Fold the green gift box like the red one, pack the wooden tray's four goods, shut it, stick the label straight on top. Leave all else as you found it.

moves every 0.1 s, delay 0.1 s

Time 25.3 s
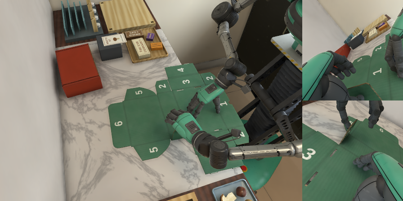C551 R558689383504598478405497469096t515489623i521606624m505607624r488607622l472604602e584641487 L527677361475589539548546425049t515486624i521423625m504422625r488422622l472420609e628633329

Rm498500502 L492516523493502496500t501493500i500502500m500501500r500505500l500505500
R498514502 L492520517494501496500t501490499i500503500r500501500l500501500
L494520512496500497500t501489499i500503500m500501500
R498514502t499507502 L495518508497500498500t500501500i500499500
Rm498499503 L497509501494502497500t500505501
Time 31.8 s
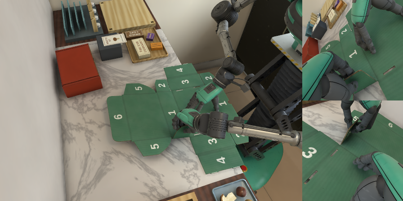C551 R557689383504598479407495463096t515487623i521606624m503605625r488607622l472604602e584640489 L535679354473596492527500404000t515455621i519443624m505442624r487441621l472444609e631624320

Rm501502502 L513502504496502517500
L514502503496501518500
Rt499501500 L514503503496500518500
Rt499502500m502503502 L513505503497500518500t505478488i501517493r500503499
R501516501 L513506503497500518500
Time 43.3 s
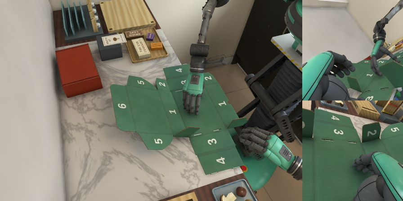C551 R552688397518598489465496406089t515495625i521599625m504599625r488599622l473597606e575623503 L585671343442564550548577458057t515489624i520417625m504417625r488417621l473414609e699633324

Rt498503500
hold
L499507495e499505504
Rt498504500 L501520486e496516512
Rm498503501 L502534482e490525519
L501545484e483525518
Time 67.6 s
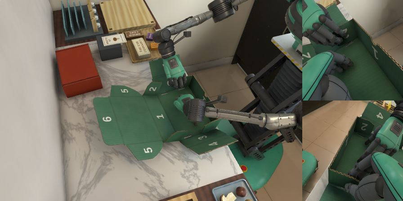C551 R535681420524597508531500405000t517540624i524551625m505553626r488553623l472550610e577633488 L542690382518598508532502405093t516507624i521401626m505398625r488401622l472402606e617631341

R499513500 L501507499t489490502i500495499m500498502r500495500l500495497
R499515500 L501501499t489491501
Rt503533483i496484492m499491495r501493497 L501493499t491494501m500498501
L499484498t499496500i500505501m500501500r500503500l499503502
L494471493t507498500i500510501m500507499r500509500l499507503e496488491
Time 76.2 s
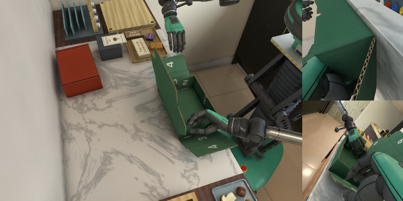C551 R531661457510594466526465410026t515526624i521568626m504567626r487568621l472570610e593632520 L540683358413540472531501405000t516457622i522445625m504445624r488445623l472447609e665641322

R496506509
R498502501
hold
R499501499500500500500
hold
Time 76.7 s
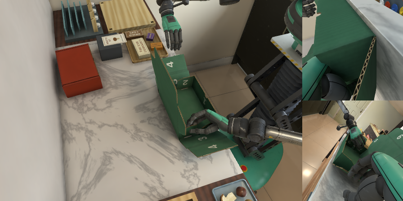C551 R529663461510594466526465410026t515526624i521568626m504567626r487568621l472570610e593632520 L540683358413540472531501405000t516457622i522445625m504445624r488445623l472447609e665641322

hold
hold
hold
R498500498
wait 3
R499518498501500500500
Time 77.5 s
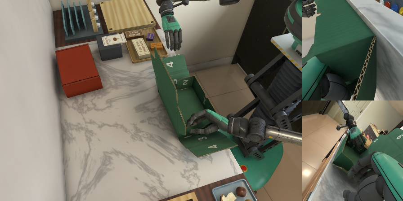C551 R529663461510594466526465410026t515526624i521568626m504567626r487568621l472570610e593632520 L540683358413540472531501405000t516457622i522445625m504445624r488445623l472447609e665641322

R499532496t500497500i500503500m500503500r500503500l500503500
R502524487496500499500t500492500i500508500m500508500r500509500l500509500
R505506479489500497500t500487500i500513500m500513500r500512500l501511500
R506497477485500496500t500483500i500516500m500514500r500514501l500516499
R505495479483500495500t500486500i500513500m500516499r500513500l500513499
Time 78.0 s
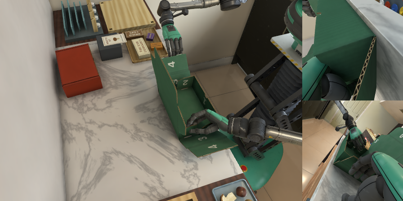C551 R531671453513588454525452416052t515514624i521581626m504580626r487580622l473583610e595637515 L540683358413540472531501405000t516457622i522445625m504445624r488445623l472447609e665641322

R505494480482500495500t500492500m500515499
R506495479482500495500m500507499
R507496474482500495500m500502500
R508497468483500495500m500499500
R509498465485500495500
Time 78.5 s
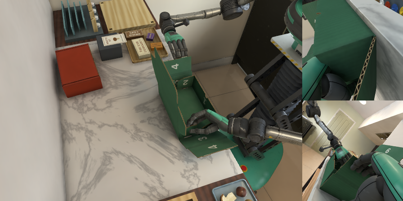C551 R536667440521566428518425436069t515505624i521588626m504591625r487589622l472591609e597645506 L540683358413540472530501405000t516457622i522445625m504445624r488445623l472447609e665641321

R509499465487500496500m500499500e505511483
R508500469m500498501
R507502474
R506504478504500500500m500498500
R505507480509500500500
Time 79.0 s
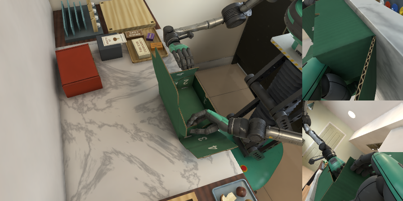C551 R541667425523558422515419444067t515505624i521587626m504588625r487589622l472591609e599649500 L540683358413540472530501405000t516457622i522445625m504445624r488446623l472447609e665641321

R505509482513499499500 L501514498499499501500
R504510485516499498500 L501516498499499499500
R502510488518499499500
R501511491519499499500 L501515496
R499512492519498499500m500502501
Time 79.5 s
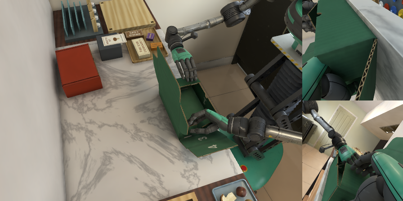C551 R544673419526578443516438423067t515505624i521588626m504588625r487589622l472591609e597647501 L541683358414542472531501405000t516457622i522445625m504445624r488446623l472447609e664641322

R499512494519498498500t500503500i500498500m500498501r500497500l500497501
R498510496516498499500t500509500i500493499m500491500r500491500l500492501
R498508497513498499500t500511500i500489500m501500500r500489500l500489500
R498506498511498499500t500503500i500501500m501500500r500498500l500498499
R497506498510498500500t500504500i500503500m500502500r500499500
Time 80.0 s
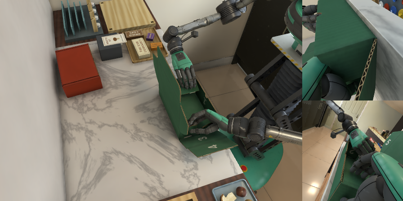C551 R544678418529590467519461410056t515512624i521581626m505586625r487582622l472581609e590643500 L541683358414543472531501405000t516457622i522445625m504445624r488446623l472447609e664641321

R497506498510498500500t500507500i500499500m500495500r500499500l500502500
R497506498510499499500r500499500l500497500
R497506498510499499500
R497506498509498499500t500506500i500497500m500496500l500495500
R497506498508498500500t500505499i500497499m500496499r500499500l500496500
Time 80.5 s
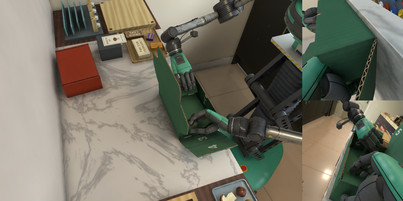C551 R543680418530594484521477405048t516518624i521579626m505582625r488582621l472580609e586640497 L541683358414543472531501405000t516457622i522445625m504445624r488446623l472447609e664641321

R497506499508498500500t500505499i500497499m499496499r500499500l500496500
R497505500507498500500t499505499i500497500m499496500r500498500l500497500
R497505500506499501500r500498500
R497505501506499501500i500498500m500496500r500499500
R497505501506498500500t499503500i500498500m500496500r500499500l500498500
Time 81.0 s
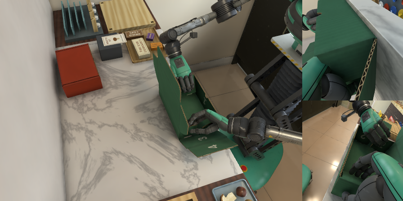C551 R542682419528596497525490404039t516523624i521575625m504578625r488580621l472576609e583638494 L541683358414543472531501405000t516457622i522445625m504445624r488446623l472447609e664641321

R497504501505498500500t500503500i500498500
R497504501505499501500t500503500i500498500m500497500l500498500
R498503501505499501500t500503500i500497500m500497500r500499500l500497500
R498502500503499501500t500503500m500497500
R498502500i500497500m500497500
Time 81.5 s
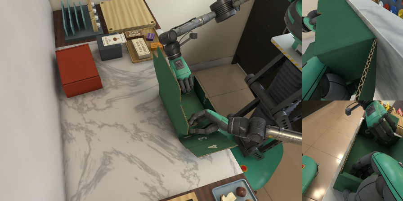C551 R542683420527596505527498404031t515527624i521572625m504575625r488579621l472572609e582637493 L541683358414543472531501405000t516457622i522445625m504445624r488445623l472447609e664641321

R498501499t500502500i500497500m500496500r500499500l500497500 L498501499500500500500
Rt500502500
Rt500503500i500497500m500496500l500497500
Rt500505499i500497500r500499500
Rt500507498i500496499m500496499l500498500
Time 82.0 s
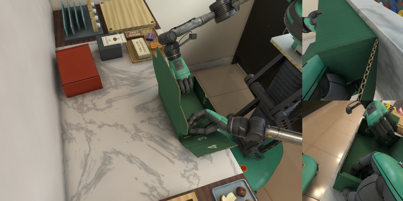C551 R541684420527596506527498404026t515529624i521569625m504571625r488578621l472569609e582637493 L540683358414543473530500405000t516457622i522445625m504445624r488446622l472447609e664641321

Rt501509498i500495499m500496499r500499500l501499500
Rt501509498i500495499m500496499r500499500
Rt501510497r500498500
R501500500t501511497i500495499m500496499 L500507498
R501501501500499500500t501511497i500494499m500495499r500498500 L501513497
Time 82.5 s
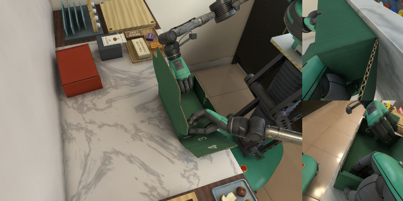C551 R541684420527596506527498404022t516532623i521567625m504570625r488576622l473569609e582637493 L540683358414543473530501405000t516457622i522445625m504445624r488446622l472447609e664641321

R500501502501499501500t501512496i500493498r500498500 L502515496
R500502502503498501500t501513496i500492498m500494499r500498500
R499502502504498501500t502513496i500491498m500493499r500498500
R499503502504498501500t502513496m501493498r500498500
Rt502514495i500490497r500497500l500499500
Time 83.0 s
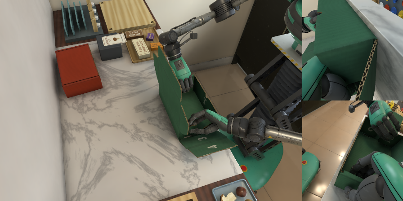C551 R542684421524596510530502405020t515534623i521568625m504570625r488573622l473569609e581636493 L541684358414544473530501405000t516457622i522445625m504445624r488446622l472447609e664640321

R499502502501499500500t502515495i500489497m501492498
R499502503496499498500t502516495i500488497r500497499
R498503505490500496500t502517494m500491498r500497499l500499500
R498503505488500495500t501518493i499487496m500491497
R498503504489499495500i499485496m500490497
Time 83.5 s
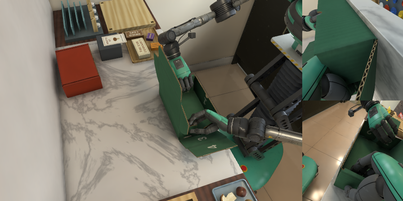C551 R542684422529596498531489405018t516536622i521568625m504569626r488570621l473568609e583638494 L541684358414544473530501405000t516457622i522445625m504445624r488445622l472447609e663640321

R498502503493500496500
Rt501519493i500482495m501488496r500497500l500498500
hold
Rt501520492i500482494m500489496r500498500l500498500
Rt501520491i499482494m500490496r500497500l500498500
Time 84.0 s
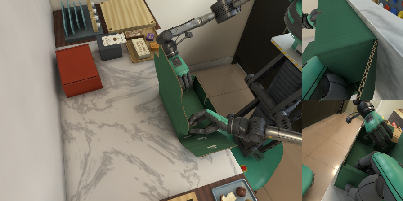C551 R541684422532595492530482406010t516539622i521564625m504564625r488567621l473566609e583638494 L541684358414544473530501405000t516457622i522445625m504445624r488446622l472447609e663640320

Rt501521491
R499501499497499499500t502521490i499484494m501492497r500497500l500498500
R499501498492499498500t502521490r500497500
R499501499490500497500t502521490i500485494m500494498l500498500
R499501499490500497500r500497499
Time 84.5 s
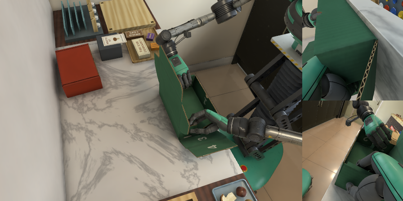C551 R541684423534593484530473408003t516542621i521560624m505560623r488563621l473564609e584639494 L541684358414544473530501405000t516457622i522445625m504445624r488446622l472447609e663640320

R499501498493500497500l500498500
hold
hold
hold
hold
R499501497505501498500
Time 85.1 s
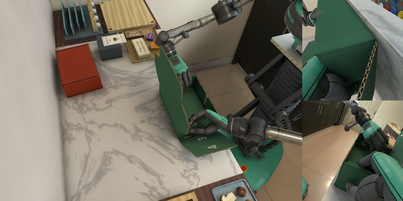C551 R541684423536591480531468410003t517541621i521560624m504559624r488561620l473564609e584640493 L541684358414544473530501405000t516457622i522445625m504445624r488446622l472447609e663640320

R499501496510501497500
R498501495514500497500t501521490i499484494l500497499
R498501495516500496500
R498502495516500496500
R498502496515499496500
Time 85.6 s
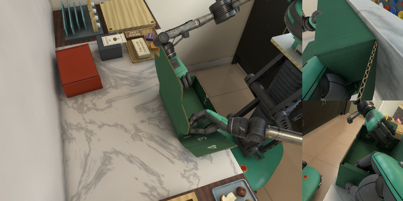C551 R541684422540592503530490405003t516541621i522560624m504560623r488561620l473560608e579636488 L541684358414544473530501405000t516457622i522445625m504445624r488446622l472447609e663640320

R498504496512499496500
R498505497508500495500
R498507498505500494500
R498508499503500493500
R498510499503500493500
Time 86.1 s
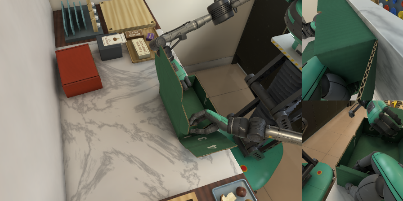C551 R541685422547587515531499405004t517541622i522559624m504559623r488561620l473560608e576632481 L541684358414544473530501405000t516457622i522445625m504445624r488446622l472447609e663640320

R498511499503501493500
R498511499503501493500t502525487i498487494m500495499
R498511500503501494500
hold
R499511499
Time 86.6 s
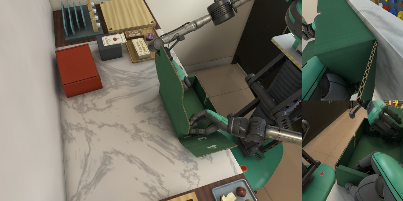C551 R541685422549586516532499405003t517541622i520559624m504559623r488561620l473560608e575631478 L541684358414544473530501405000t516457622i522445625m504445624r488446622l472447609e663640320

hold
L499513497t502481491i498513494m500505497r500505498
L499511498500500501500t501493497i499504498m500502499r500502499
L499508498500500500500t500501500i501500500m500499500r500499500l500499500
L498504499500500500500t500501500i501499500m500499500r501499500l500498500
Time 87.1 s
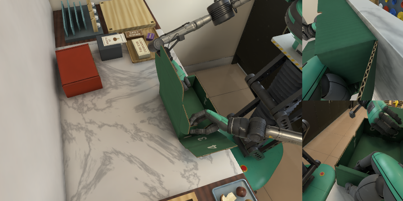C551 R541685422549586516532499405004t517541622i520559624m504559623r488561620l473560608e575631479 L541684358415546474530501405000t515459622i521444625m504444624r487445622l472447609e663639320

L499499499500501499500t500501500i501498500m500498500r501498500l500497500
L503489500502501493500t501501500i500498500m500497500r500497500l500497500
L506476500505500485500t501506500i500493500m500494500r500493500l500494500
R500510502 L511466501507500478500t500514501i499488500m500489501r500489499l500487500
L515462499508501473500t499507502i499497500m500497501r500496499l500493500e488475483
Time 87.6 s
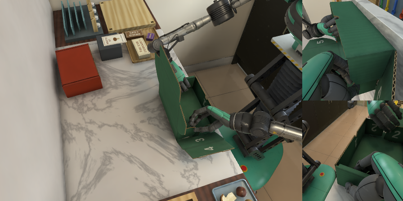C551 R541685421549586516532499405003t518541621i520560624m504560623r488561620l473560608e575631478 L545675358426564477530501405015t516466623i522437625m504437624r488437622l472438609e661632314

R500509502502502497500 L518469490511503471500t499507502i499496500m500496501r500495500l501492500e491474484
R499507502501502500500 L520477480514503472500e496476486
R499506502501502501500 L522485469517503473500t500503500
R499505501501502501500 L524491462519504474500
R499504501501502501500 L524493459520504476500
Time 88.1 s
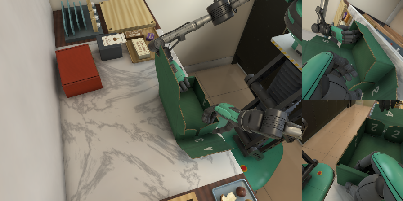C551 R541685421546587514531499405003t518542621i520561624m504560623r488561620l473560608e576633481 L559665348466594503529513405026t515473624i521433626m504433625r488432622l473430609e660621307

L523495459519503477500
Rt501523489r500499500 L520501459515502481500
L516508461510502487500
L512514464505501493500
L508516470
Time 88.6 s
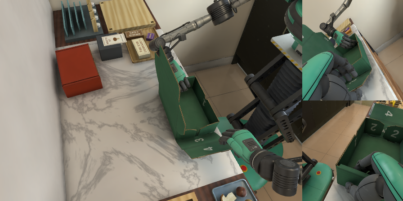C551 R541685421546588514530500405003t518542621i520561624m504560623r488561620l473560608e576633482 L571666328493596527532528409026t515473624i521433626m504433625r488432622l473430609e659621307

L504511483
L501504494
hold
hold
R499505501
hold
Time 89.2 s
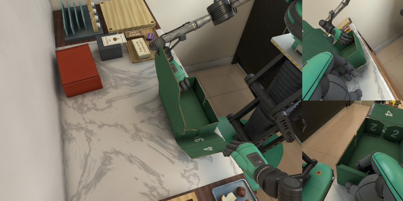C551 R541685421546588514530499405003t518542621i520561624m504560624r488561620l473560608e576633481 L573668324493596527532528409026t515473624i521433626m504433625r488432622l473430609e659621307

L494509498500501500500
L485524495500503500500
L483525500503503501500t500506500i500495500m500494500r500494500l500494500
L487512514509502502500t500511501i500489500m500485501r500490500l500489500
L491502524514501503500t500516500i500485500m500472502r500485500l500485500
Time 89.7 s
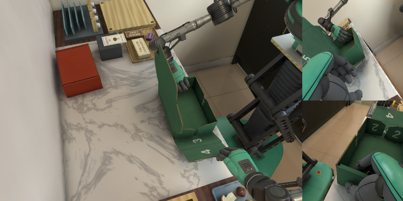C551 R540685422546588515530500405003t518541622i520560624m504559623r488560620l473560608e576633482 L568674323491594533529534411030t515479624i521430625m504439622r488430621l473424609e651625311

L494500528516501504500t500516500i500479500m500469503r500483500l500488500
L494497523517501505500i500488499m500475500r500487499
L495494519518500505500i500495500m500483499r500494500e496510508
L495493519519500505500m500495500l500499500
L495494521518500505500i500501500m500506501l500498500
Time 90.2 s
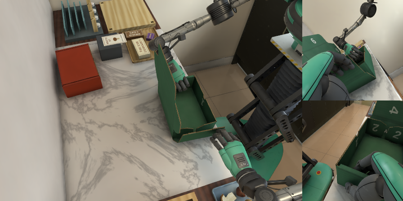C551 R540685422546588514530500404003t518541622i520560624m504559623r488560620l473560608e576633482 L564672337483577561523564426074t515495624i521411625m504401624r488411622l473412609e648632317

L493495527518500505500m500510501l500498499
L491495533517500504500m500509500
L491497535514500503500m500505500
L492500531508500502500m500501500
L493502526l499496499
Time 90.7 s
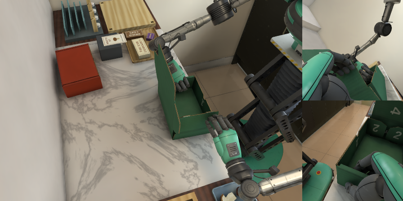C551 R540685422546588514530500404003t518541622i520560624m504559623r488560620l473560608e576633482 L560669354478557579517582445067t515495624i521413625m504413625r488411622l473413610e646640325

L494503523499500499500
L495505520494500496500e501500499
L495507518490500493500i500499500e502496494
L496508515487501490500m500499500e499493493
L496510512485501489500e496492493
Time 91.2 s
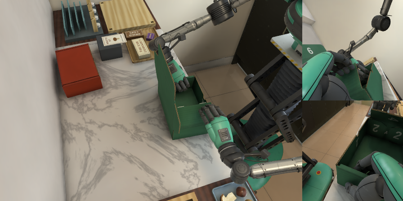C551 R540685422546588514530500404003t518541622i520560624m504559623r488560620l473560608e576633482 L557673364485568571525573436068t515495624i521412625m504413625r488411622l472410609e645640325

L497511510484502489500
L497513508484502489500m500499501
L497512506485502490500i500507500m500506500r500505500l500505500
L498511504487502491500i500512500m500501500r500510500l500511500
L498509503489502492500t501491500i500503500m500502500r500505500l500504500
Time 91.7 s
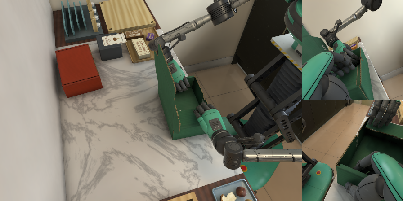C551 R540685422546588514530500404003t518541622i520560624m504559623r488560620l473560608e576633482 L557679367503586550534547418065t515496624i521418625m504414625r488415622l472416609e641635323

L498507502490502494500r500501500
L498506501491502495500t501490500i500499500m500503500r500501500l500501500
L498506501492502495500t500491500i500502500
L498506501493502494500r500501500
L498506501492502494500m500501500
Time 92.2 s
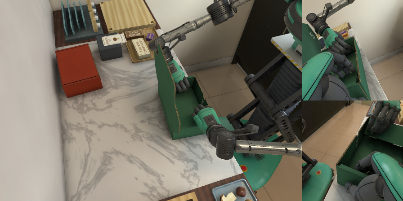C551 R540685422546588514530500404003t518541622i520560624m504559623r488560620l473560608e576633482 L556682366514592535535529411056t516488624i521419625m504416625r488417622l472419609e635632323

L498507501492503495500r500501500
L498506501493503496500t499493500i500504500m500504500l500503500
L499506500494502496500
L499505499495501497500t499492500i500504500m500504500l500503500
L499505499495502498500t499491499i500504500m500504500r500501500l500503500
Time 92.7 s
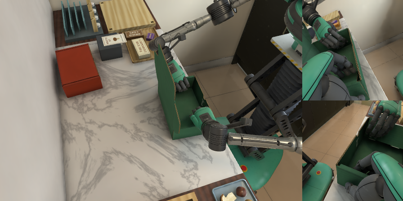C551 R540685422546588514530500404003t518541622i520560624m504559623r488560620l473560608e576633482 L556684366523595523534514407048t516484625i521423625m504420625r488418622l472422609e631630324

L499505498495502498500t499490499i500504500m500504500r500502500l500503500
L499505498495502498500t499490498i500505499m500505499r500503500l500501500
L499505498495501498500t499489498i500506499m500506499r500502500l500502500
L500504498495501498500t498489498i500506499m500506499r500502500
L500504498496502499500t498489498i500506499m500506499r500502500
